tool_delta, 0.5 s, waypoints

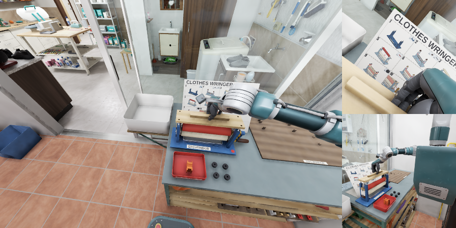R 179 404 379, -4 100 5, 9 -5 99, 13, tips 15 32 124, 21 60 126, 4 60 126, -13 59 121, -28 57 109. Base. Camera 627, 0 72 69, 100 0 0

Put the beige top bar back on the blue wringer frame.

R499499512500500500487t499517494i500491497m500497499r500497499l500501500 B500500500
